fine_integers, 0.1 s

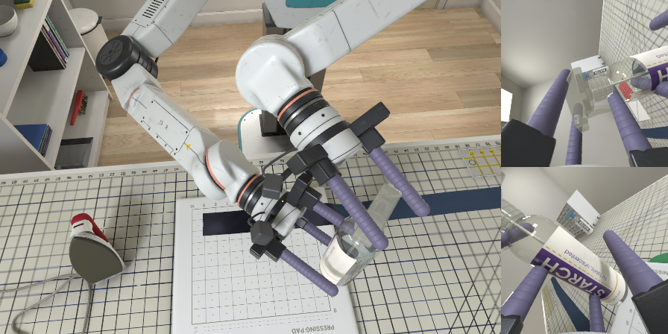R 814 -103 185, 68 73 -6, 73 -68 -1, 83. L 813 -81 310, 84 48 -24, -21 -12 -97, 60. Camera 951 -250 682, -53 3 -85, 8 100 -2
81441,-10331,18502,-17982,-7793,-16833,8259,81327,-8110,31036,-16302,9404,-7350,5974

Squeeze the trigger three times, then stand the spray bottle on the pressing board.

81404,-10333,18708,-17978,-7803,-16966,7343,81051,-7725,31459,-16329,9338,-7275,8182
